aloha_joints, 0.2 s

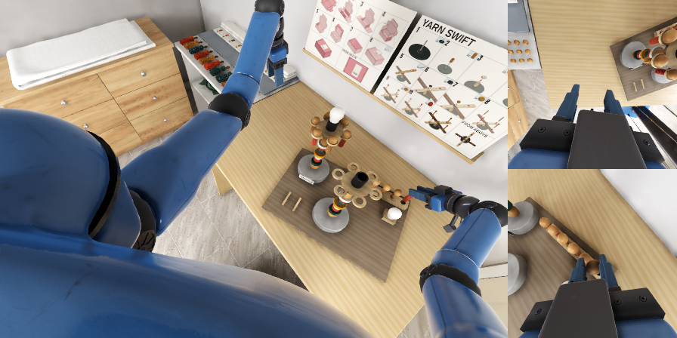R joints 28 35 50 44 -73 -79, 686 -372 131, 52 47 -71, 67 -74 0, 27. L joints 6 64 53 8 -110 -44, 749 253 391, 13 -11 -99, -66 -75 0, 48. Torso joints 743. Base. Camera 93 29 874, 48 23 -85, 43 -90 0
[0.098, 1.120, 0.919, 0.134, -1.916, -0.771, 0.51, 0.491, 0.618, 0.875, 0.764, -1.272, -1.376, 0.28, 0.743, 0.000, 0.000, 0.000]

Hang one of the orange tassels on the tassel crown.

[0.098, 1.120, 0.917, 0.134, -1.915, -0.772, 0.51, 0.462, 0.541, 1.152, 0.709, -1.385, -1.187, 0.00, 0.743, 0.000, 0.000, 0.000]
